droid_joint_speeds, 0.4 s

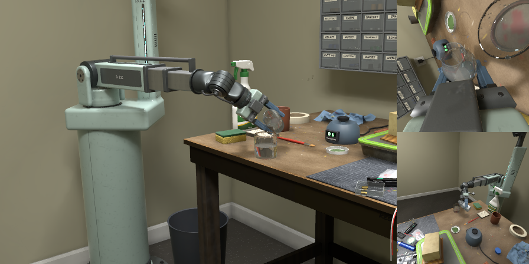R joints -55 90 75 100 46 -64 16, 379 713 89, -27 73 -63, 34 -53 -77, 56. Camera 1908 751 421, -96 -18 -23, -18 98 -4

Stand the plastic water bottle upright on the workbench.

[-0.14, 0.14, 0.038, 0.037, -0.65, 0.17, 0.12, 0.45]
